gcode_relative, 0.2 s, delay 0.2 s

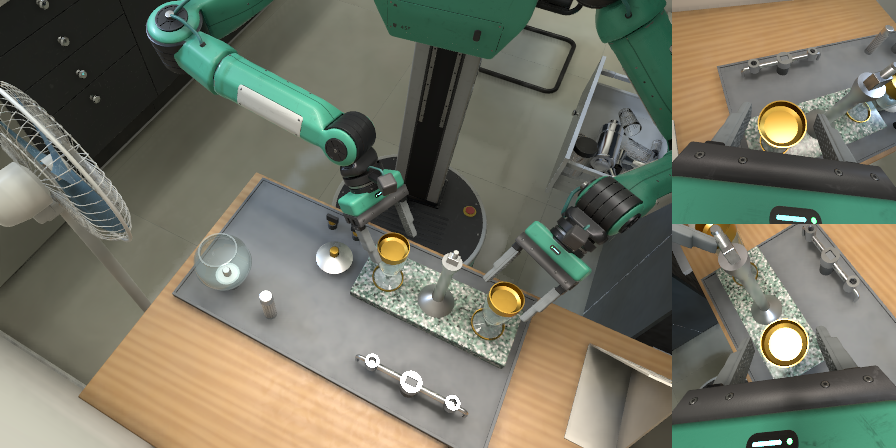R 585 51 169, 31 54 -79, 87 -49 0, 76. L 611 264 169, 63 -43 -64, -57 -82 0, 76. Base. Camera 1035 119 925, -50 -20 -84, -36 93 0

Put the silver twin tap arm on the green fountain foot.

T1 G91 G1 X-17.1 Y-34.7 Z-8.7 A1.3 B-0.4 C3.8 S40.4
T2 G91 G1 X27.6 Y-14.5 Z-4.1 A0.8 B0.7 C-7.4 S63.0
